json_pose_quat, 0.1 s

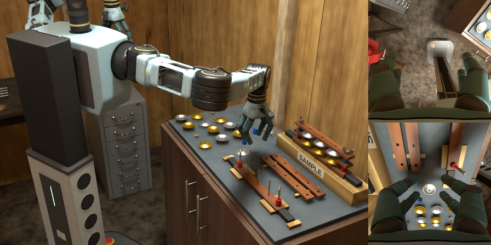R 311 -489 124, 0 -1 -100, -86 50 0, 40, tips 19 -28 131, 19 28 131, -19 28 131, -19 -28 131. L 362 172 332, 0 0 -100, 0 -100 0, 112, tips 19 66 131, 19 -66 131, -19 -66 131, -19 66 131. Base. Camera -776 -1010 831, 70 53 -48, 59 -81 -2
{"right": {"position": [0.311, -0.489, 0.124], "rotation": [0.005, 0.498, -0.867, 0.003], "gripper": 0.040, "thumb": [0.019, -0.028, 0.131], "index": [0.019, 0.028, 0.131], "middle": [-0.019, 0.028, 0.131], "ring": [-0.019, -0.028, 0.131]}, "left": {"position": [0.362, 0.172, 0.332], "rotation": [0.001, -1.000, 0.000, 0.001], "gripper": 0.112, "thumb": [0.019, 0.066, 0.131], "index": [0.019, -0.066, 0.131], "middle": [-0.019, -0.066, 0.131], "ring": [-0.019, 0.066, 0.131]}, "base": [0.000, 0.000, 0.000]}

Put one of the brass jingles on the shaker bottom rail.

{"right": {"position": [0.365, -0.434, 0.120], "rotation": [0.000, 0.498, -0.867, 0.002]}}
